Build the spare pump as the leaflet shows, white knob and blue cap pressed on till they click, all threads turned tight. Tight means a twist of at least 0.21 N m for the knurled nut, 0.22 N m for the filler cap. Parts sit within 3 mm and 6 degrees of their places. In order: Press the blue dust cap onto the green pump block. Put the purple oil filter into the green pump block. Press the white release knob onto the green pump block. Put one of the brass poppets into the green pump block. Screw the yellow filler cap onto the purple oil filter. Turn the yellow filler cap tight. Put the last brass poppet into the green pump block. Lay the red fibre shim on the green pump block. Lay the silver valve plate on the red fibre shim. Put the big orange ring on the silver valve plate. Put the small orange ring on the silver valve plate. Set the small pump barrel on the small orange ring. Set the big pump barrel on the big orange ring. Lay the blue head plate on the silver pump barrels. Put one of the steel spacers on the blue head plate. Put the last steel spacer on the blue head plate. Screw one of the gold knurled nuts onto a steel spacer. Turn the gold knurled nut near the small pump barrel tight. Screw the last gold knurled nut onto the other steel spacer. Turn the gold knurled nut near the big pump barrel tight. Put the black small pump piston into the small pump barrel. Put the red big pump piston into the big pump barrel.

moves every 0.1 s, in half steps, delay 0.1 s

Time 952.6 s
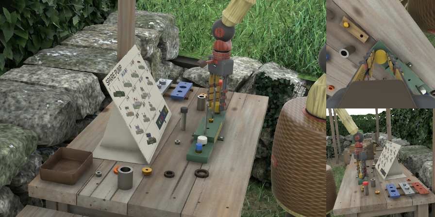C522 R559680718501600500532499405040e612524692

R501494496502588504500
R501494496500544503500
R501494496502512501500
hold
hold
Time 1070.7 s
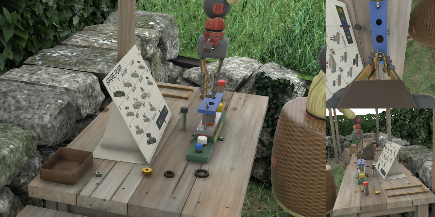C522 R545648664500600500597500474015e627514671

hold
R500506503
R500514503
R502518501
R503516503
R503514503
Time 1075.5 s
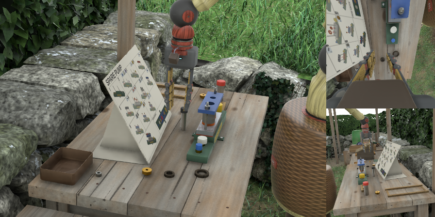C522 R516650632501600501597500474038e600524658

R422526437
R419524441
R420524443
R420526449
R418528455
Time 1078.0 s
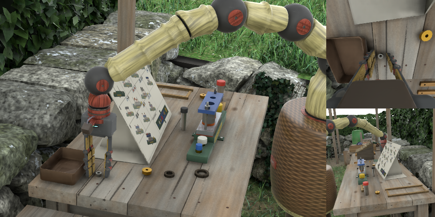C522 R463693606500600500597500474038e552578639

hold
R502496501500500500462
hold
R503496503
hold
hold
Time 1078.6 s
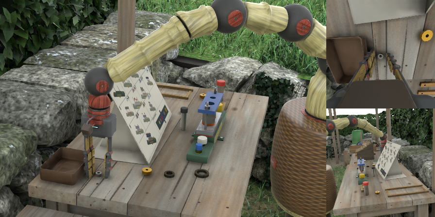C522 R463693605500600500597500474033e552578639

hold
hold
hold
hold
hold
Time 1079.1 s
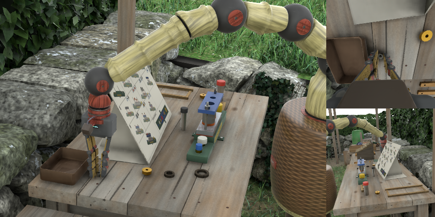C522 R463693606500600500597500474016e552578639

hold
hold
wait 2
R503494503
hold
hold
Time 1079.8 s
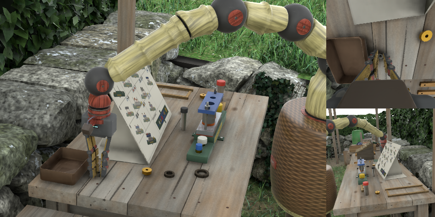C522 R463693606500600500597500474015e553577639

hold
R505470504
R507442503
R511412506
R517400508500500500500
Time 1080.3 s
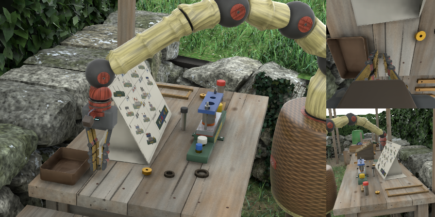C522 R464683606500600500597500474015e555570640

R522396510
R533404513
R541408520
R548408526
R559420532
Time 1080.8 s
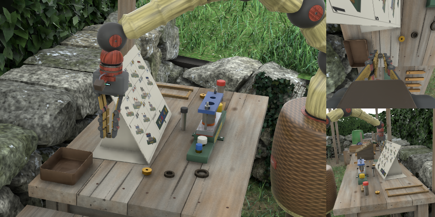C522 R473657610499600500597501474015e567551644

R567436538
R574460549
R579476555
R582486564
R583488569
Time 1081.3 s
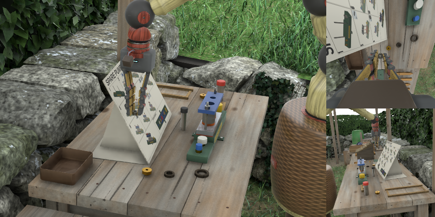C522 R492647623499600499597501474015e584533653

R584490575
R580490577
R577490580
R576490581
R575490583
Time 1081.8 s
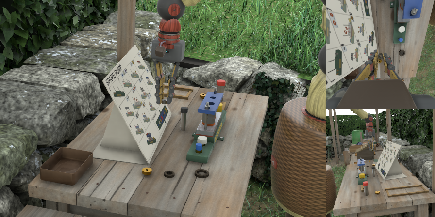C522 R513645644499600499597501474015e602522664

R572490583
R570490585
R568490588
R567490589
R567490589
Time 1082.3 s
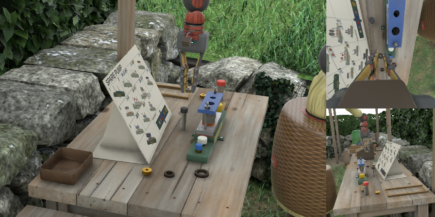C522 R532643667499600499597501474015e620515672

R564490590
R563490591
R560492592
R558492590
R550498578
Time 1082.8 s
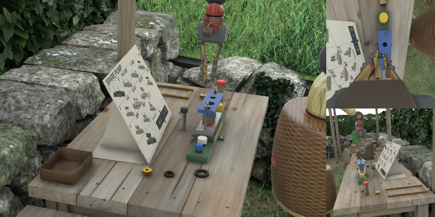C522 R548642690499600498597500474015e634513676

R538508561
R524524540
R514532524
R507522511
hold
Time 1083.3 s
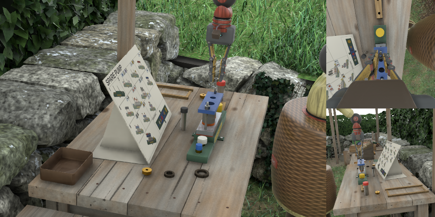C522 R554648700500600499597500474015e633513678

hold
hold
hold
hold
R500498500
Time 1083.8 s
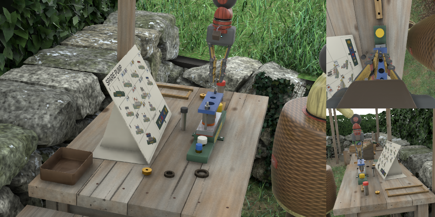C522 R554648700500600500597500474015e634513678

R500500500
Re485496503
hold
R503496500
hold
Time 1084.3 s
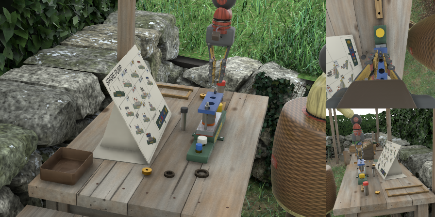C522 R554648700500600500597500474015e633513678

R503500500
R501510498
R501516498
R502516501
R502514501
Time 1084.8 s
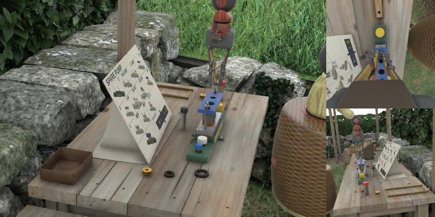C522 R554651700500600500597500474015e631514678

R503514500
R503510500
R503510500
hold
R502500501
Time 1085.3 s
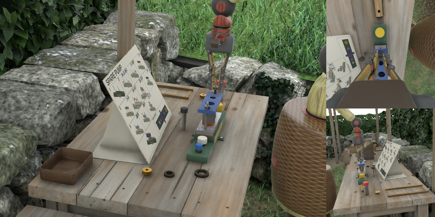C522 R554654700500600500597500474015e629514679

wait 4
R503496500
hold
hold
R503498500
hold
hold
R500498500
R499500502
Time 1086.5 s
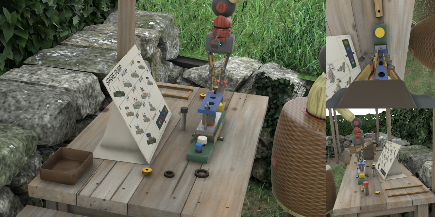C522 R554654700500600500597500474015e629514679

R499504502
R500506500500500500500
R504504498
R510500498
R512498497
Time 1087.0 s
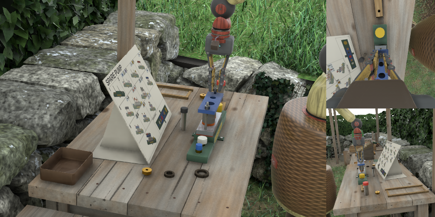C522 R554656700500600500597500474015e628515679

R510498498
hold
R506500499
R503504500
R501506498
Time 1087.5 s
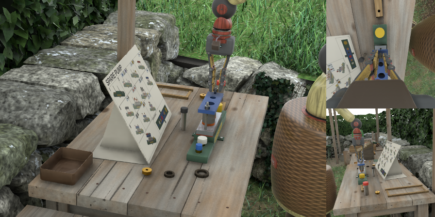C522 R554656700499600500597501474015e628515679

R501508498
R503508500500500500516
R503506500
hold
hold
